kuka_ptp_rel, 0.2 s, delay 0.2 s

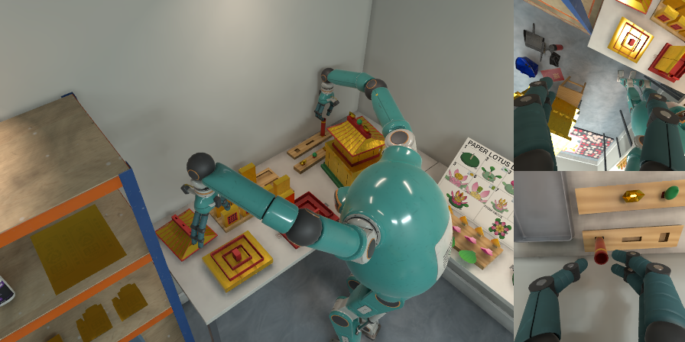R joints 93 78 -105 45 123 -72 -89, 520 -601 889, 1 2 -100, 34 94 2, 34, tips 0 -26 145, 12 26 146, -12 25 146. L joints 2 142 17 65 -42 108 -93, 389 468 1274, 0 0 -100, 0 -100 0, 126, tips 0 75 145, 12 -74 147, -12 -74 147. Torso joints 456. Base. Camera -178 1034 2268, 40 -58 -71, -85 -53 -5

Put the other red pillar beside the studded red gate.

R: PTP_REL {A1 -1.53, A2 -1.07, A3 0.54, A4 -1.15, A5 0.35, A6 0.80, A7 -0.45}
R: GRIP(35.5)
